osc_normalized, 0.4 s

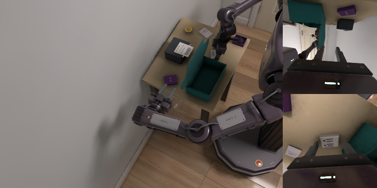R 355 -215 870, 20 5 -98, -23 97 0, 79. L 520 138 1007, -20 -96 -17, 98 -21 0, 40. Base. Camera 271 695 2184, 28 -37 -88, -93 -33 -16

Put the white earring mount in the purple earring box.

[0.000, 0.001, -0.032, 0.002, -0.011, -0.001, -0.06, 0.000, 0.000, 0.000, 0.000, 0.000, 0.000, 0.28, 0.000, 0.000, 0.000]
